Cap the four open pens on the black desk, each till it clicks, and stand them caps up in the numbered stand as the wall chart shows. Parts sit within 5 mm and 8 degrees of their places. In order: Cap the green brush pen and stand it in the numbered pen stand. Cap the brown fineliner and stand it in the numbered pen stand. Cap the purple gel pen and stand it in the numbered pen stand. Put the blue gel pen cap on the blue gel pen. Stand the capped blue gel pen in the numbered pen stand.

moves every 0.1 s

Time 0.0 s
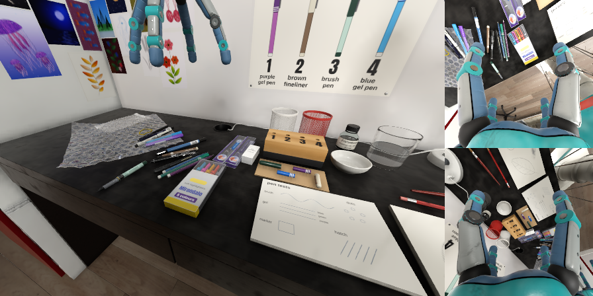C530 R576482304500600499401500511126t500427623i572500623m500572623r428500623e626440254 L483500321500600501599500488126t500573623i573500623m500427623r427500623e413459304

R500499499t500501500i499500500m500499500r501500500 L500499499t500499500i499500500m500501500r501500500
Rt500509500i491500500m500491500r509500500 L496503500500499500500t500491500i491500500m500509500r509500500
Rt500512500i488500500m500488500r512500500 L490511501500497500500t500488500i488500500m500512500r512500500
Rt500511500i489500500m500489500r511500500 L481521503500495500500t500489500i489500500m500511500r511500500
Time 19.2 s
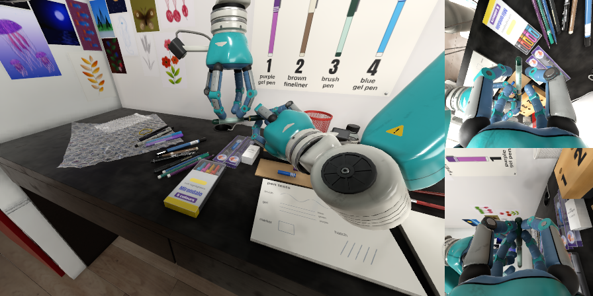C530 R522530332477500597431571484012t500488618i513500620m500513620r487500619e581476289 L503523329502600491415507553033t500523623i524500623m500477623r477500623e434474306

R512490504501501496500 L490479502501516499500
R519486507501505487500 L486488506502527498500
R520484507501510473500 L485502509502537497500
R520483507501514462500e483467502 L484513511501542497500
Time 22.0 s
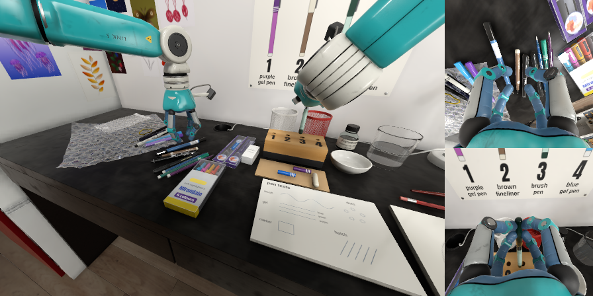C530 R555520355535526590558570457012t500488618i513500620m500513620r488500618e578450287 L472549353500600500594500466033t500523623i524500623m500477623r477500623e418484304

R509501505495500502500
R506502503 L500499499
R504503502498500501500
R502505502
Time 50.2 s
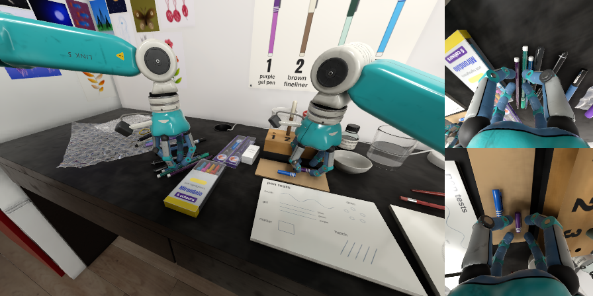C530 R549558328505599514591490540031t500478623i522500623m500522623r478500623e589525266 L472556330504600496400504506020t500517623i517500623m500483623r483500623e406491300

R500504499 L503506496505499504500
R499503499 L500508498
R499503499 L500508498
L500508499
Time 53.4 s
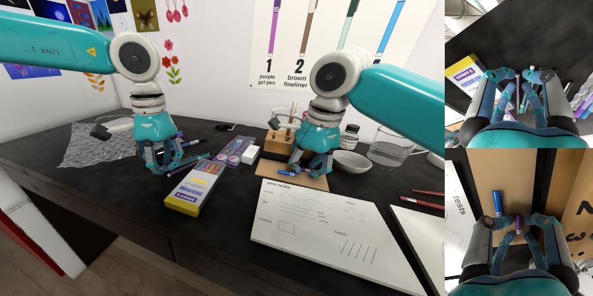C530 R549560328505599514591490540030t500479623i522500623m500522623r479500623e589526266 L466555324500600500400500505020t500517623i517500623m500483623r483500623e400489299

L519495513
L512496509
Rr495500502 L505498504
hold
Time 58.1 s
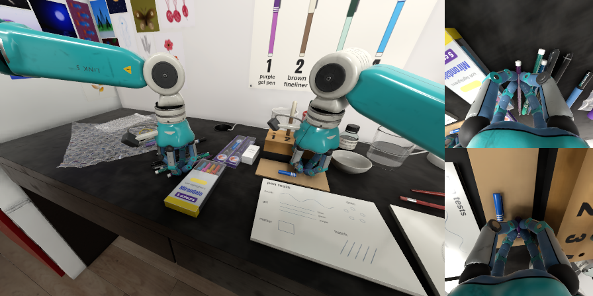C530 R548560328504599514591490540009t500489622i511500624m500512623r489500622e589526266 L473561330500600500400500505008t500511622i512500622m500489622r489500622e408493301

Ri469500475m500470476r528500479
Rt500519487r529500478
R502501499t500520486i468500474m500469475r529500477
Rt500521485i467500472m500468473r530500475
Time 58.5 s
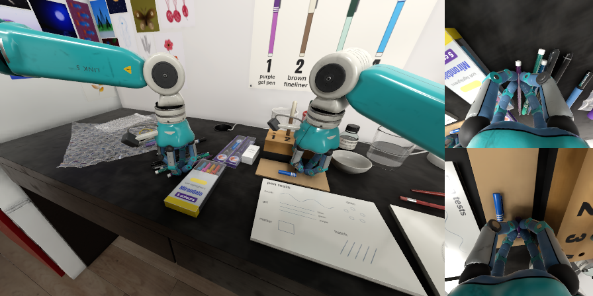C530 R548560328505599515591490540009t500490622i510500624m500512623r489500622e589526266 L473561330500600500400500505008t500511622i512500622m500489622r489500622e408493301

Ri467500471m500467472r531500474
Rt500522484i466500470m500467471r532500473
Rt500523483i465500468m500466470r533500472
Ri464500467m500465469r533500471
Rt500524482i464500466m500464467r534500470
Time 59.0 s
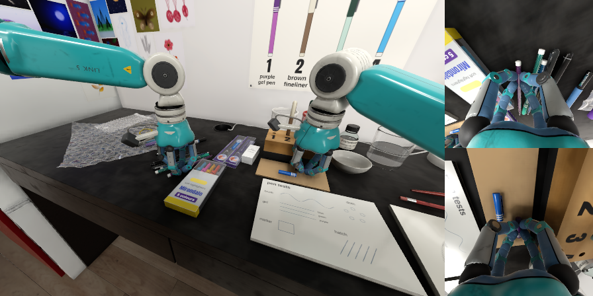C530 R548560328505599514591490540008t500490621i510500624m500511623r490500622e589526266 L473561330500600500400500505008t500511623i512500622m500489622r489500622e408493300

Rt500524481i463500464r534500469
R501500499t500525481i462500463m500464465r535500468
R501492499500499499500t500525480i462500462m500463464r535500467 L500500499
R501482499501497499500t500526479i461500460m500463462r536500465 L500497499
R500476500505484498500 L500493498
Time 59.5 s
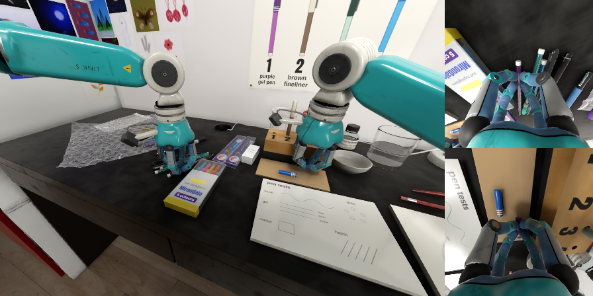C530 R549555328505599516589488544008t500490621i510500624m500511623r490500622e590525266 L473560330500600500400500505008t500511623i511500622m500490622r489500622e408493300

R500477499510470496500t500527478i460500458m500461460r537500463 L500490498m501507497r505500498
R500480498513462494500t500527477i460500457m500461459r538500462 L500487499500501500500m501507497
R498483498514460492500t500528476i459500455m500460457r538500460 L499485500500502500500m501507497e499489502
R496485499515460489500 L499483500499504500500m501506497
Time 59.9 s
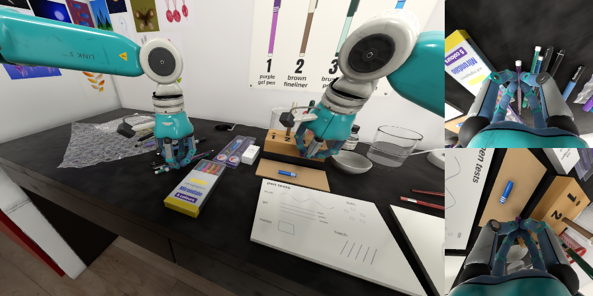C530 R548548328500593537551468580008t500490621i510500624m500511623r490500622e599522265 L473555330500600500400500508007t500511623i511500622m500490622r489500622e407490301

R495485500516461487500 L500482499499506500500m501506497
R494486500516462485500e523484498 L501482499499507499500
R492486500517463483500e521482500 L501482499499507499500
R491488500517465481500 L500483498498508500500
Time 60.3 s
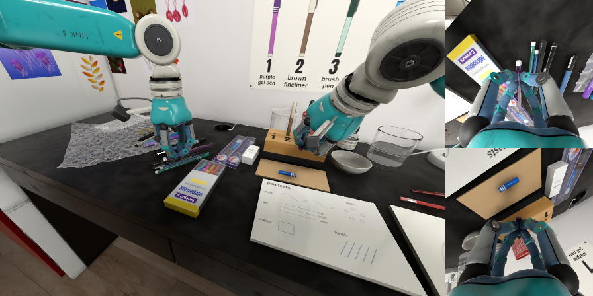C530 R545542329494582557493442581008t500490621i510500624m500511623r490500622e609515264 L473548330501600498402501518007t500511623i511500622m500490622r489500622e406486301

R489489500518466479500 L501482497498508500500
R488490501519467477500 L502481497499508499500
R487491501519469475500 L502481496499508499500
R487492501520472473500 L503481495498509499500
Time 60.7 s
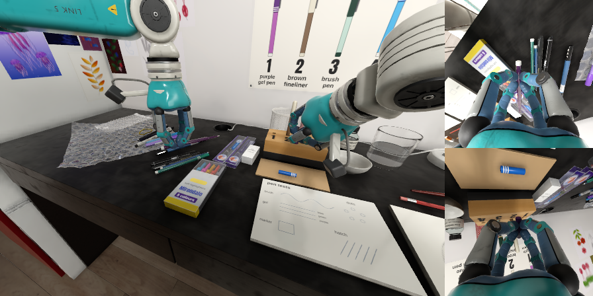C530 R540539330489568572444436552008t500490621i510500624m500511623r490500622e613509265 L474541329501600496404502528007t500511623i511500622m500490622r489500622e406482302

R487492501520473472500 L504481494498509499500
R487492501521475470500 L504481493499509499500
R487492501521477469500e497486510 L504480493499510499500
R486493501522479468500e494487512 L504482493498509499500
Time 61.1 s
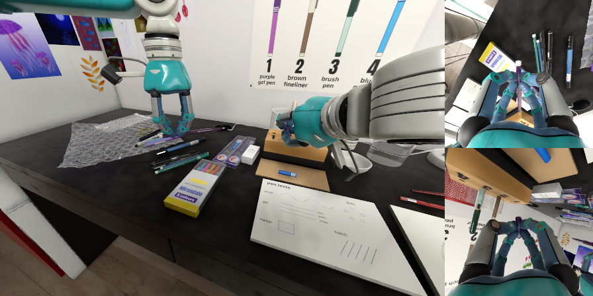C530 R534535331484546587406465501008t500490621i510500624m500511623r490500622e613503268 L476533326502600493410505543007t500511623i511500622m500490622r489500622e407478303

R487493501522482467500e492489512 L505484494498508499500
R487493501522484466500e489491512 L507486496499507500500
R487492501523486465500e487490513 L509489497500506500500
R486493501523489465500e483492514 L510494499
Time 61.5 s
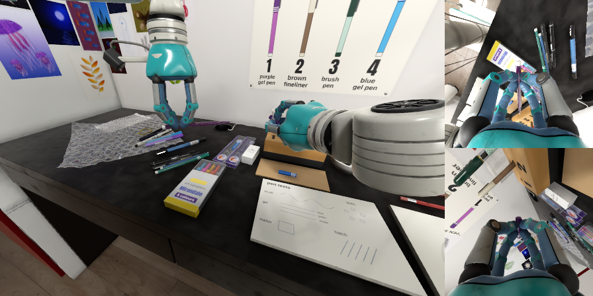C530 R529532332481526595403512477008t500490621i510500624m500511623r490500622e609499274 L478528324502600492414506551007t500511623i511500622m500490622r489500622e409476304

R485494501524491465500e480493515 L511497501499502499500
R484495499523493466500 L510498502
R483496498521496469500 L509499501500500500500
R482497496514498479500 L507499500
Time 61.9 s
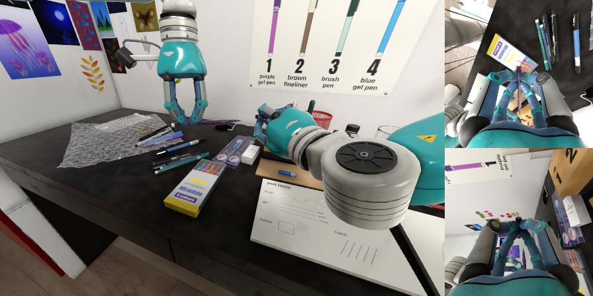C530 R521530332477501597428567482008t500490621i510500624m500511623r490500622e599496279 L483528325502600491415506552007t500511623i511500622m500490622r489500622e413476305

R482498495506500491500 L505499500
R488498497
R495498498500500500500
R499499499
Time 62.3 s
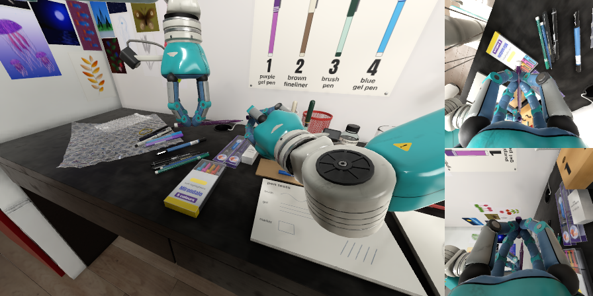C530 R517530331477500597431571484008t500490621i510500624m500511623r490500622e594498281 L484528325502600491415506552007t500511623i511500622m500490622r489500622e415476305

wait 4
L500498499
hold
hold
L503496500
L507494501
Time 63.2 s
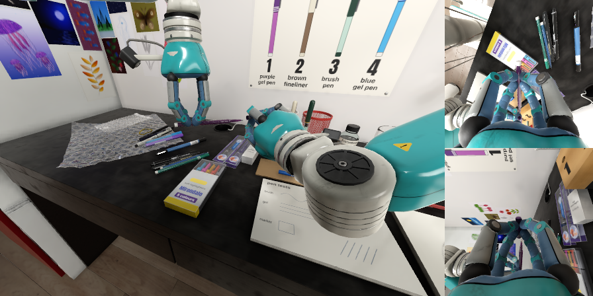C530 R517530331477500597431571484008t500490621i510500624m500511623r490500622e594498281 L485527325502600491415506552007t500511623i511500622m500490622r489500622e415476305

L510495501
L512497502t500494497i494501497m501506497r505501498
L514499502
L517499503
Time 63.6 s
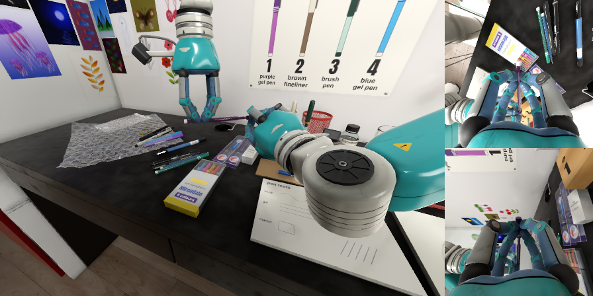C530 R517530331477500597431571484008t500490621i510500624m500511623r490500622e594498281 L490526327502600491415506552007t500510623i511500622m500490622r489500622e420475306

L517499503i493501497m501507496r506501497
L515498503t500493496i492501496m501509495r507501496
L513498502i491501496m501510495r508501496
L512498501t500492495i489501494m501511494r509501495
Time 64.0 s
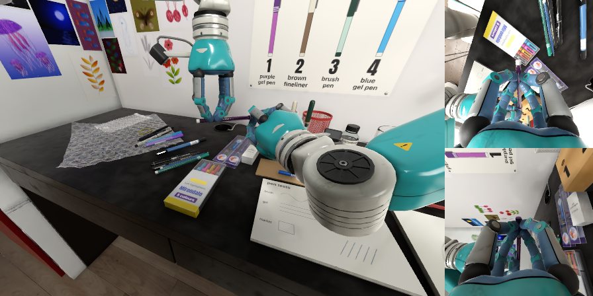C530 R518530331478500598431571485008t500490621i510500624m500511623r490500622e595498281 L495526328501600491415506552006t500510622i511500622m500490622r489500622e427475306

L510498500t500492495i488501493m501512493r511501494
Lt500491495i487501492m501513492r512501493
Li485501491m501515491r513501492
R493498496 Lt500490494i484501490m501516490r515501491
L504497499i483501489m501517489r516501490
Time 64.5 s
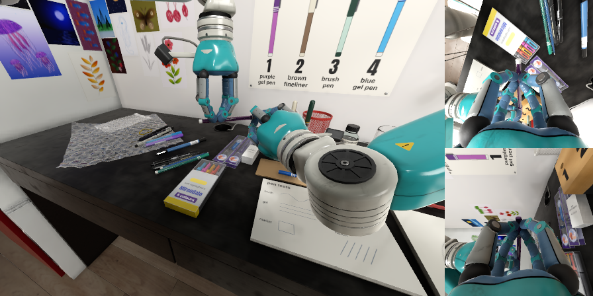C530 R519530332479500598431571485008t500490621i510500624m500511623r490500622e595498281 L496527328500600491415505552005t500509621i511500622m500490622r489500622e429475306

L500497498t500489494i482500489m500518489r518500489
L496497497t500488493i481500488m500519488r519500488
L493497497t500487492i480500486m500520486r520500486
L492498497i479500485m500521485r521500485
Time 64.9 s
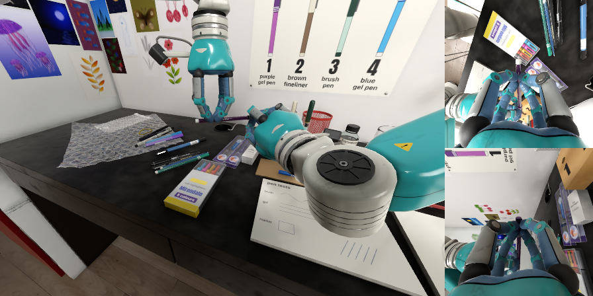C530 R517530331477500597431570484008t500490621i510500624m500511623r490500622e594498281 L495526328502600491415506552005t500509621i510500622m500490622r489500622e426475306

L494498498t500486491i478500484m500522484r522500484
Lt500485491i477500484m500523483r523500484
Lt500484490i476500483m500524482r524500483
Lt500484489i475500482m500525481r525500481
Li475500481
Lt500490493i482500487m500518487r518500487
Lt500503499i498500497m500501497r502500497
Lt500512502i510500501m500489501r490500501
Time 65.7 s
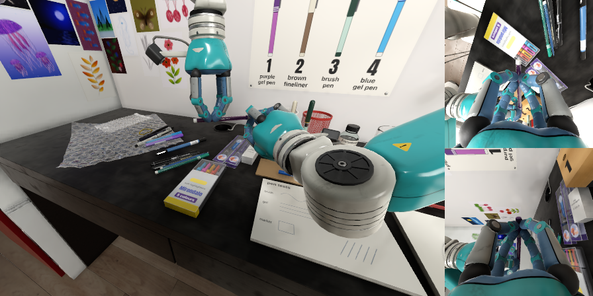C530 R516530331477500597431570484007t500490621i510500624m500511623r490500622e594498281 L494526327502600491415507552005t500509621i510500622m500490622r489500622e425475306

Lt500514502i512500501m500487501r488500501
Lt500514503i514500502m500486502r488500502
Lt500506501i507500501m500493501r494500501
Lt500501501i502500501m500498501
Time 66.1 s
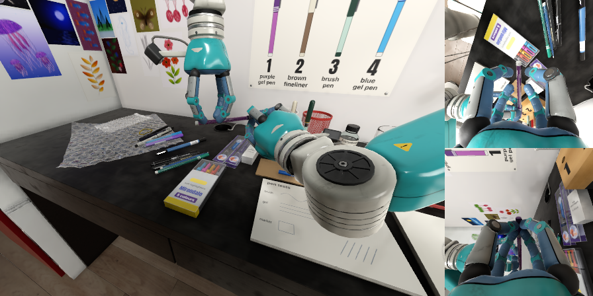C530 R517530331477500597431571484008t500490621i510500624m500511623r490500622e594498281 L493526327502600491415506552032t500523623i523500623m500477623r478500623e424475306

Lt500498500m500501500
Lr501500500
L500497499
L498489499
R501497500 L495481499
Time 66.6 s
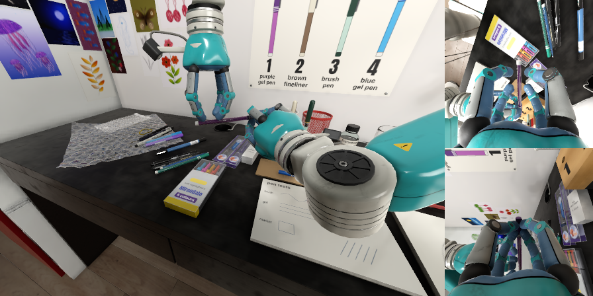C530 R517530331477500597431571484008t500490621i510500624m500511623r490500622e594498281 L493523327502600491415506552030t500522623i522500623m500478623r478500623e424474306

R507492504500501497500 L489482500501498500500
R513486509501503493500 L483491502501494501500
R515482513501507480500e499474508 L477511506502490501500
R516482513501512466500e489467513 L473530509503488502500
